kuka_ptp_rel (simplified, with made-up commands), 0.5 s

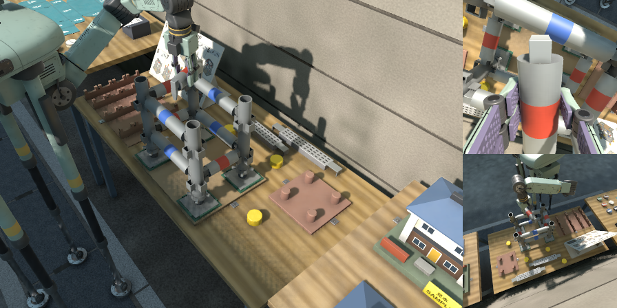R joints 11 123 69 89 58 110 -115, 424 -406 1112, 5 2 -100, -7 100 2, 41. Torso joints 603. Base. Camera -365 -1079 1770, 61 39 -69, 54 -84 0

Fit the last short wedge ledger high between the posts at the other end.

PTP_REL {A1 15.40, A2 -4.43, A3 8.84, A4 -9.33, A5 8.66, A6 -3.64, A7 17.46}
GRIP(31.8)
